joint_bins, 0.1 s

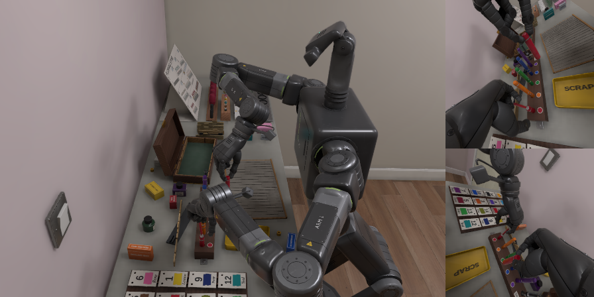R joints 101 21 -90 134 62 -79 81, 304 40 232, 0 0 -100, 81 59 0, 2, tips 16 35 124, 16 59 125, 7 45 62, -10 43 56, -22 42 51. L joints 70 66 -78 126 82 -52 -6, 363 164 137, 0 0 -100, -44 90 0, 28, tips 15 -17 124, 15 -77 126, 6 -44 74, -10 -40 66, -22 -40 59. Torso joints 313. Base. Camera 310 999 980, 1 -83 -56, -100 -2 2

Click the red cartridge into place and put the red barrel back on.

128 128 128 128 128 128 128 0 128 128 128 128 128 128 128 128 128 128 128 128 128 128 128 126 128 127 127 126 129 128 73 128 128 128 128 128 128 128 128 128 128 128 128 128 128 128 128 128 128 128
